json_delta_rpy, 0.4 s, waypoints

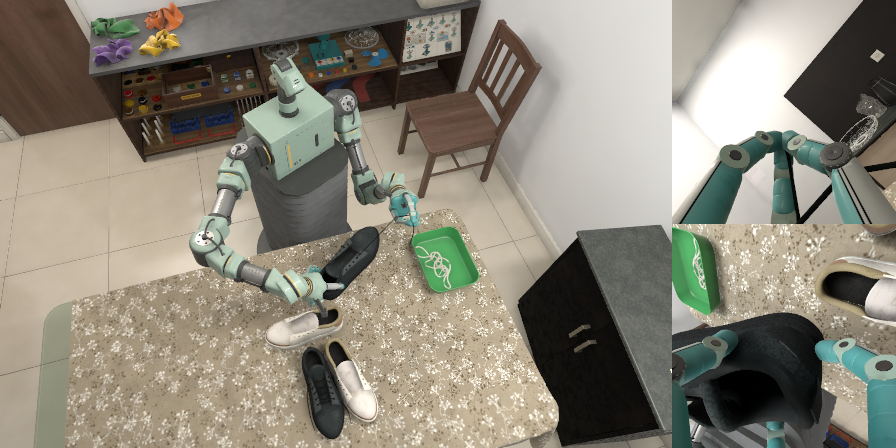R 535 -260 271, -4 51 -86, -67 -65 -36, 82, tips 0 -54 147, 32 21 146, -52 19 146. L 607 23 471, 78 -48 41, -34 -87 -35, 0, tips 0 5 148, 4 -5 148, -6 -4 148. Base. Camera 994 -568 1564, -41 32 -85, 64 77 -1

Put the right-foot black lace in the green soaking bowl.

{"right": {"position": {"x": 0.2, "y": -10.0, "z": -5.1}, "rotation": {"roll": -0.2, "pitch": 0.2, "yaw": 1.1}, "grip": 0.48, "thumb": {"thumb_x": -1.0, "thumb_y": 25.8, "thumb_z": -3.9}, "index": {"index_x": -7.8, "index_y": -5.4, "index_z": -2.0}, "middle": {"middle_x": 38.0, "middle_y": -20.8, "middle_z": -10.9}}, "left": {"position": {"x": 1.2, "y": 13.8, "z": 15.0}, "rotation": {"roll": 2.5, "pitch": 0.7, "yaw": -0.9}, "grip": 0.30, "thumb": {"thumb_x": 0.0, "thumb_y": -27.3, "thumb_z": -18.8}, "index": {"index_x": -32.8, "index_y": 20.9, "index_z": -30.2}, "middle": {"middle_x": 33.7, "middle_y": 19.7, "middle_z": -30.1}}, "base": {"forward": 0.0, "left": -0.1, "turn_left": 0.0}}
